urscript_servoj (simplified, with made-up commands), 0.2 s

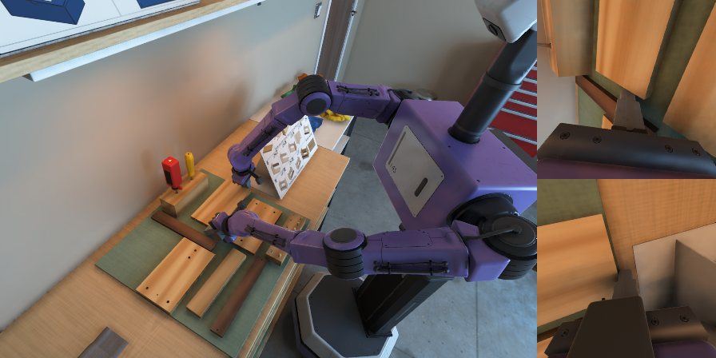R joints 104 -5 -10 73 8 -48 51, 526 -318 30, -16 -25 -96, -52 -80 30, 0. L joints 70 -6 64 40 52 23 -48, 665 -97 28, 59 -39 -71, -59 38 -71, 0. Torso joints 836. Base. Camera 577 497 874, -12 -71 -70, -99 8 9
right: servoj([1.8168, -0.0953, -0.1755, 1.2692, 0.1425, -0.8459, 0.8957])
right: rq_move(255)
left: servoj([1.2199, -0.1121, 1.1202, 0.7010, 0.9006, 0.3986, -0.8391])
left: rq_move(255)
set_torso([0.836])
set_base([0.000, 0.000, 0.0000])

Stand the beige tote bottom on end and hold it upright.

right: servoj([1.8310, -0.1102, -0.1684, 1.2572, 0.1541, -0.8796, 0.9156])
left: servoj([1.2204, -0.1115, 1.1199, 0.7026, 0.8977, 0.3992, -0.8365])
set_base([0.000, 0.000, 0.0002])
